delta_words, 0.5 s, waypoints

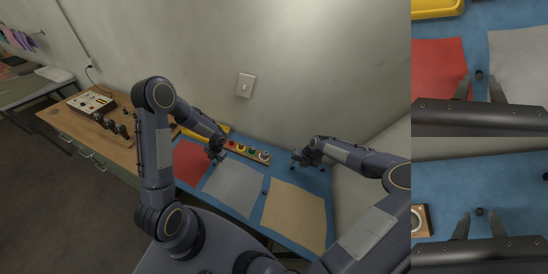R 485 652 369, 7 99 15, 89 0 -46, 35. L 49 666 398, 0 100 0, 79 0 -61, 33. Base. Camera 1541, 0 76 66, 100 0 0

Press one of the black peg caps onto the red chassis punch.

R right 0 tipaway 0 L down 18 tipaway 0 close 3 B500500500
